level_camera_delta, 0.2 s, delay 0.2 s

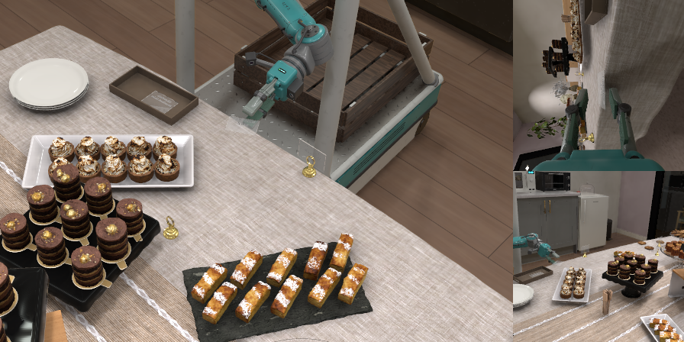R 44 1066 1244, -59 25 -77, 6 96 27, 36. Camera 1828, 4 70 71, 100 -5 0

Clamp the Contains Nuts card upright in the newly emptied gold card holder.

R495500494500500500464
